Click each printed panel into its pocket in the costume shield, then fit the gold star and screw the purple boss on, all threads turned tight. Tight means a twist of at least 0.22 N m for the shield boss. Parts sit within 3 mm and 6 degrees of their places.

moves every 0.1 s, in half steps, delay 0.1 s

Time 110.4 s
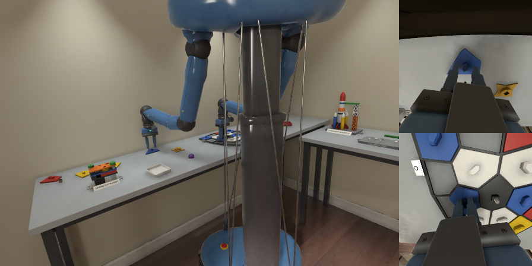C514 R530599598491600498572507569012e587548539 L416598568500600500591500541034e479550521

R500520500
R500528500 L500502500
R500532500
R503538500 L500504503
R503538500 L500506506
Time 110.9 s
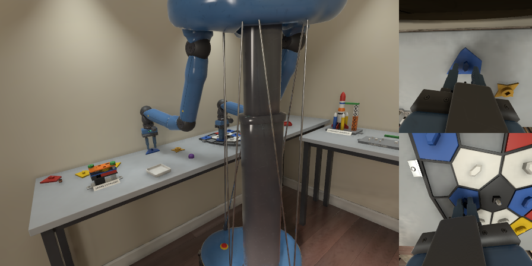C514 R530600598493600500572505569012e586548540 L416598568500600501591500541034e479550521

R503536500 L499508507
R501520501 L499512507
R501504501 L500514506
R501500501 L500512503
R501496501 L500506500
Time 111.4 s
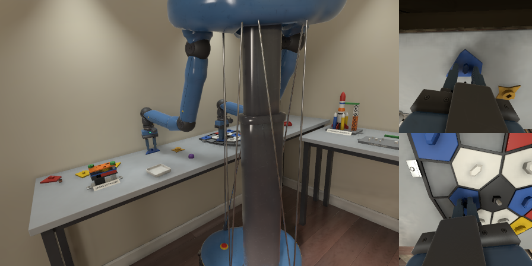C514 R530600598494600499572505569012e587549539 L415601568500600500591500541034e479550521

L501502499
R501496501
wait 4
L503498500
hold
L503498500
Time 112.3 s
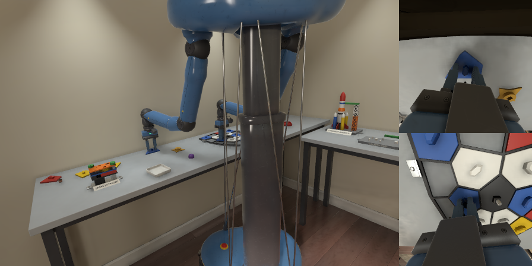C514 R530600598494600499572505569012e587548539 L416602568500600500591500541034e479550521

hold
hold
R501500499500500500500
hold
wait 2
R500500500500500500500
